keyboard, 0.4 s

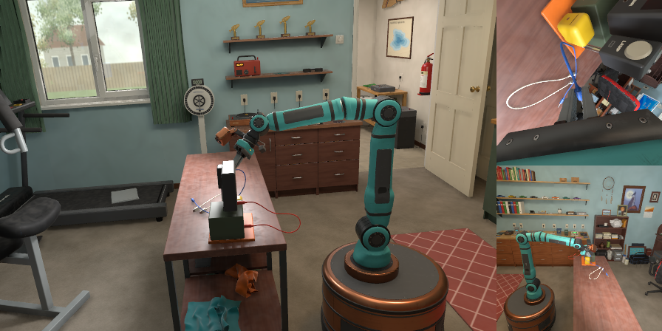R -98 543 1643, -57 74 -35, -26 -57 -78, 12. Base. Camera 734, -2 31 95, 100 5 0

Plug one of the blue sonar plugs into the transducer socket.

> d72 f48 s48 k6 q12 j1 x11
